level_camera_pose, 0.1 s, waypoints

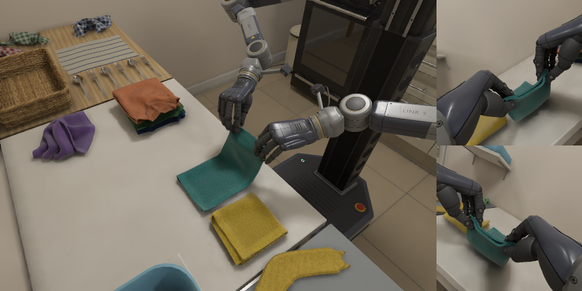R 49 525 586, -10 84 -53, -56 -49 -67, 0, tips 15 38 126, 21 53 126, 4 53 126, -12 47 122, -28 49 109. L 106 526 504, -54 84 7, 82 50 30, 0, tips 15 -39 125, 21 -54 127, 6 -52 126, -12 -47 122, -28 -49 109. Base. Camera 1415, 0 71 70, 100 0 0
R512631397490584447444451433000t500500500i500500500m500500500r500500500l500500500 L527631376446584507582550530000t500500500i500500500m500500500r500500500l500500500 B500500500

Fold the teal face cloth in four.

R504628391500590457436467431000t507548470i497471485m501485491l500501500 L519628370459590512586534537000t507453471i497529485m499514492
